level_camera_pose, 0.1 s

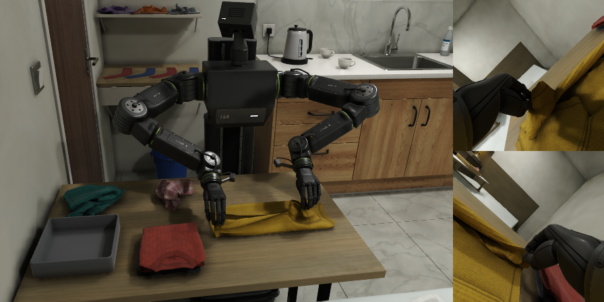R 0 684 984, 10 85 -52, 17 -52 -83, 0, tips 12 38 102, 15 50 105, 3 48 104, -10 43 103, -23 45 92. L 256 666 1052, 3 90 -43, -7 43 90, 0, tips 10 -44 100, 19 -46 105, 2 -48 106, -11 -40 102, -24 -43 92. Base. Camera 1489, 1 42 91, 100 -2 0
R500671496510585448517448417000t500500500i500500500m500500500r500500500l500500500 L564667513503590457493543590000t500500500i500500500m500500500r500500500l500500500 B500500500

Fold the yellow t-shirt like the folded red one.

R500673497511583446517445418000t504522488i502482493m501493497r500501500 L564671515503589454494546588000t506481489i498517492m502511495
